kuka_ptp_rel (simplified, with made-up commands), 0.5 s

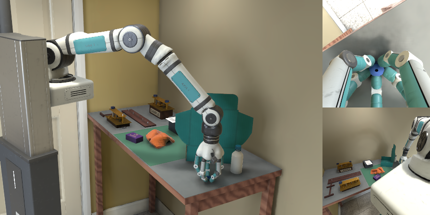R joints 64 70 66 0 44 -144, 353 -588 16, 0 0 -100, 17 99 0, 20, tips 0 -18 146, 17 -6 145, 11 15 146, -10 15 146, -16 -5 146. Torso joints 803. Camera -653 -1302 663, 69 67 -29, 70 -71 2

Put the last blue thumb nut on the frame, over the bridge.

PTP_REL {A1 0.00, A2 -2.98, A3 1.75, A4 -0.05, A5 1.30, A6 0.54}
GRIP(5.1)
